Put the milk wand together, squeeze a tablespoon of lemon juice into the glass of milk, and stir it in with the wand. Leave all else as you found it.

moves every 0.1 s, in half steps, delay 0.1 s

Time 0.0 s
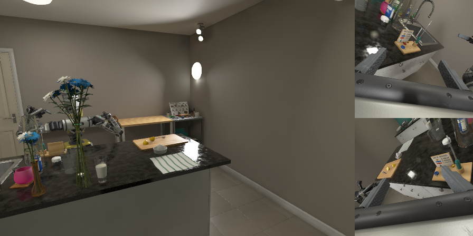C511 R186577691588525458452542423110e099623723 L276601732455517412413468538110e318651817

hold
R500496500 L500496500
R500486500e500486500 L500486500e500486500
R500474500e500472503 L500474500e499472501
R500462500e500462500 L500462500e500462500
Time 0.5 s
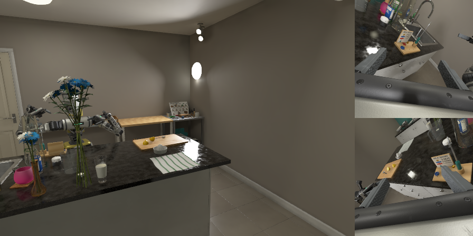C511 R186575691587525458452542423110e099622723 L276599732455517412413468538110e318650817

R500452500e501454493 L500452500e504454496
R500448500e501450490 L500450500e506450494
R500458500e500458497 L500458500e501458499
R500464500e500464503 L500462500e499464501
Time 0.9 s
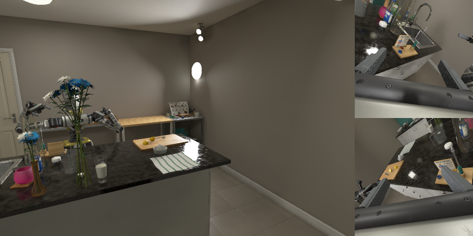C511 R186563691587525458452542423110e099610722 L276587732455517412413468538110e319638816

R500460500e500460500 L500458500e500460500
R500460500e499460501 L500460500e499460501
R500458500e499458501 L500460500e499460501
R500456500e500458500 L500458500e500458500
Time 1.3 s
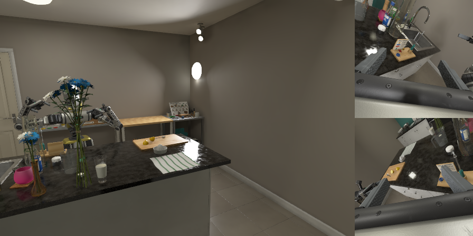C511 R186556691587525458452542423110e099603722 L276580732455517412413468538110e319631816

R500458500e500458500 L500458500e500458500
R500462500e500460503 L500460500e499460501
R500460500e499460501 L500460500e499460501
R500460500e500460503 L500462500e499462501
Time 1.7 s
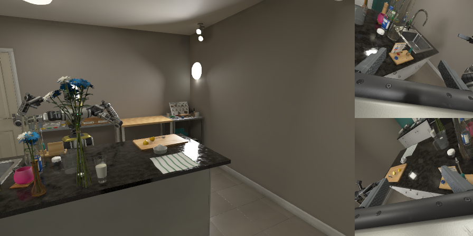C511 R186545691587525458452542423110e099592722 L276569732455517412413468538110e319620816

R500470500e499468510 L500470500e494468506
R500486500e499482510 L500484500e494482506
hold
R500500500
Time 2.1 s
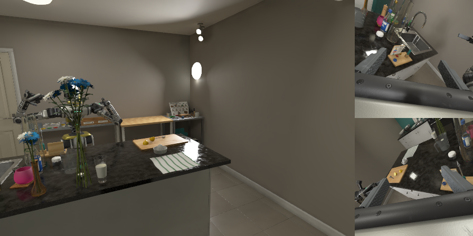C511 R186541691587525458452542423110e099588724 L276565732455517412413468538110e318615817

hold
hold
hold
B500500494
B501500485
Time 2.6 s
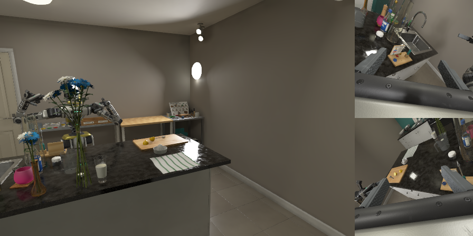C511 R186541691587525458452542423110e099588724 L276565732455517412413468538110e318615817

B502500474
B502500463
B503500454
R497500500 B503500446
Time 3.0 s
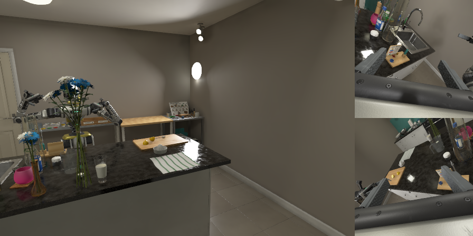C511 R177541693583525450445542428110e093587735 L271565725447517417417468546110e321615803

L499500499 B504500438
B504500432
R499498501 B505499427
B505499424
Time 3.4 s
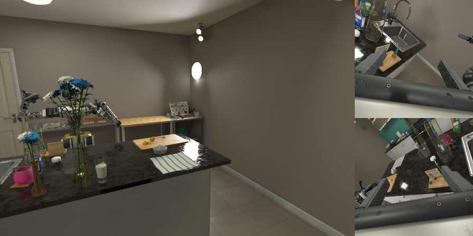C511 R162541697574525437433542438110e087588751 L260565713434517427426468559110e323615785

B505500422
B504500422
B504500424
B505500427
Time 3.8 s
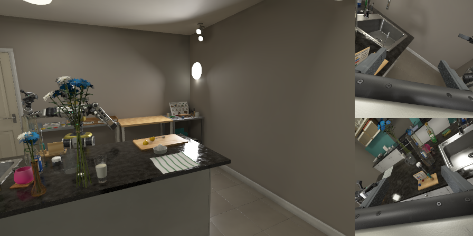C511 R141541710554525420419542458110e082588785 L240565699417517447444468577110e318615748

B505500431
B504499436
B503499444
R500500500 B503500452
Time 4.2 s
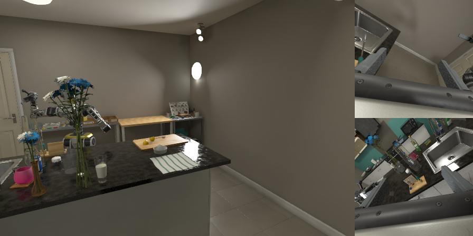C511 R128541721539525411413542474110e084588803 L223565692409517463459468585110e310615729

B502500461
B502500471
B501500482
B500500492
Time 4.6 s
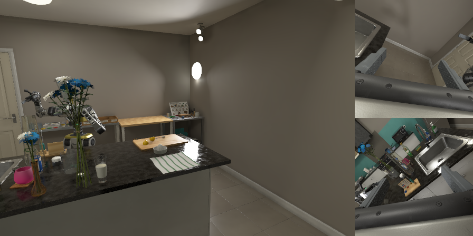C511 R121541731527525407410542485110e087588817 L212565690405517475470468590110e303615716

R501500499 L503500500
R501500499
hold
hold
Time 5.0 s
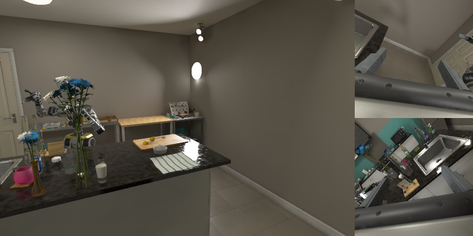C511 R120541732526525407410542486110e087587819 L211565690404517476472468590110e302615715

hold
L501506482503492497460
L501514462504482496460
L504520445507474493460
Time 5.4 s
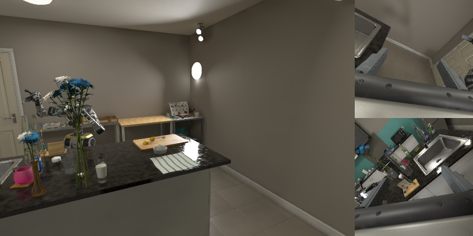C511 R120541732526525407410542486110e087587819 L211567686406519470465467588075e303615714

L505526432507470490469
L504528428507466490500
L501532431510464490500
L498534436510466490500
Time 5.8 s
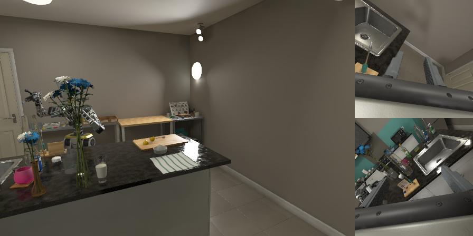C511 R120541732526525407410542486110e087587819 L212572673416527452445465576044e303612713

L497536441508466489500
L497538446508466489500
L496538451507466490500
L494542458507464490500
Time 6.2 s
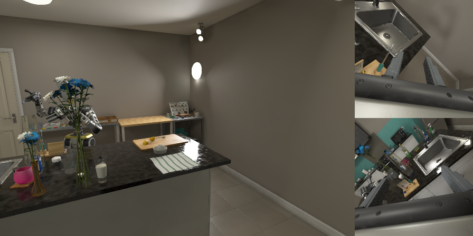C511 R120541732526525407410542486110e087587819 L211580660433537435425465557044e298611708

L494546466510464490500
L494546472510466490500
L497548477508466489500
L500548486507466490500
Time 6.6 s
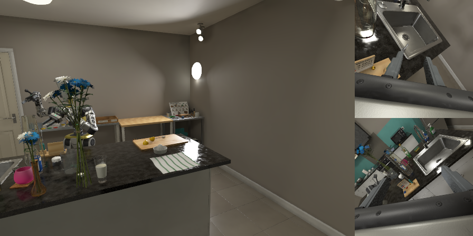C511 R120541732526525407410542486110e087587819 L210590652456546423411468533044e289612703

L504550493507466490500e467502487
L510550499510466490500e482486485
L514548503510466490500e490472482
L520548508508466489500e493470482
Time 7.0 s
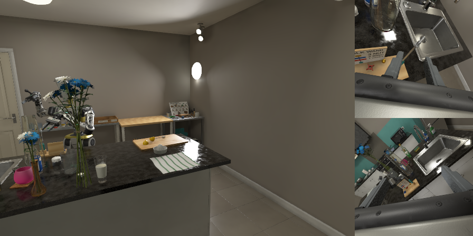C511 R120541732526525407410542486110e087587818 L212601651480553418404474506044e283612700

L526546511508466489500e493472482
L530544515510466490500e491472483
L534542517510466490500e493470484
L531540517510468490500e497446477
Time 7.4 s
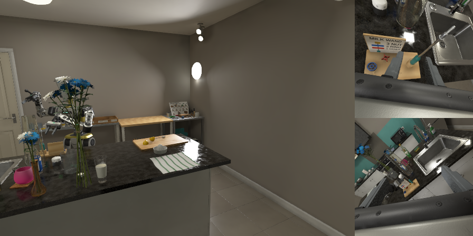C511 R120541732526525407410542486110e087587819 L217611654506559420404482479044e281606696

L530540513510468490500e498410470
L528538506508466491500e489404472
L527538498510464490500e474422477
L520540494510466490500e463446483
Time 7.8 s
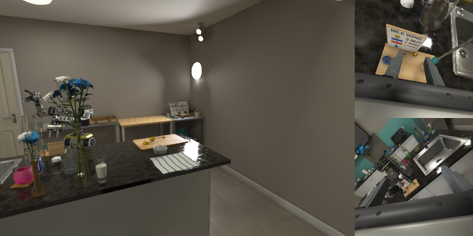C511 R120541732526525407410542486110e087587819 L224621656533563430413492452044e278586690

L516538490508466491500e459464487
L514546489507476493500e470480493
L513554487504486496500e482488496
L511548489e489486497
